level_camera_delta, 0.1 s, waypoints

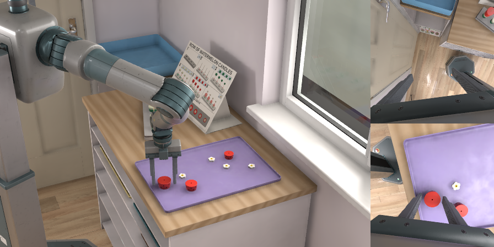R -94 1208 1660, 0 100 0, 100 0 10, 67. L -745 803 2423, 0 100 0, 73 0 -69, 128. Base. Camera 1238, -1 50 86, 100 1 0

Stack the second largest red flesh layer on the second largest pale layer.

R500500500500500500478 L500500501500500500500 B500501501
